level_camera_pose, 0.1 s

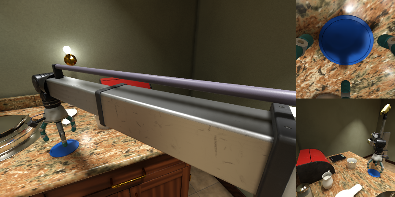R -392 367 531, 0 100 1, -64 0 77, 108, tips 0 -62 147, 53 31 147, -54 31 147. Camera 1330, -1 35 94, 100 3 0
R402592383500600501436500577108t500500500i500500500m500500500

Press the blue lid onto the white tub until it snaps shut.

R402599383500600501436500577108
